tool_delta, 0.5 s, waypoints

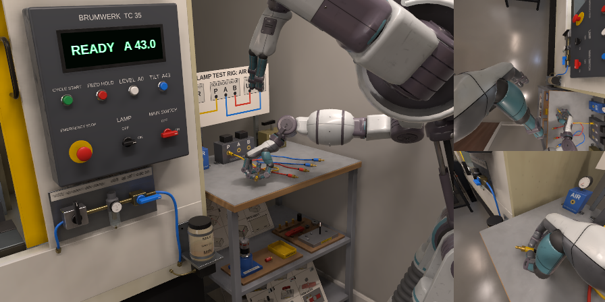R 85 620 1611, -10 89 -45, -95 5 31, 0, tips 24 42 133, 27 69 135, 9 54 82. L 97 127 1223, 6 68 73, 39 -69 60, 119, tips 21 14 152, 30 -130 154, 6 -130 154. Base. Camera 645, -2 29 96, 100 5 0

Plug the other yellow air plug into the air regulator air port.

R502525479489505542500t504520490i504483490m500501497 L500500500t500500500i500500500m500500500 B500500500
